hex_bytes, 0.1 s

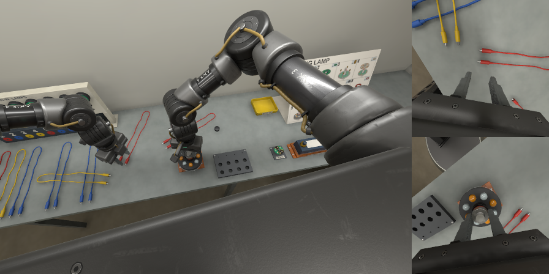R -70 658 302, 0 100 0, -99 0 15, 34. L -342 663 285, 0 100 0, 32 0 95, 41. Base. Head -15 60. Camera 1544, 0 87 50, 100 0 0

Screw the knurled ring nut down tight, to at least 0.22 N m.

8008008008017FEA6CBF4800800800800800800A1A800800800800800
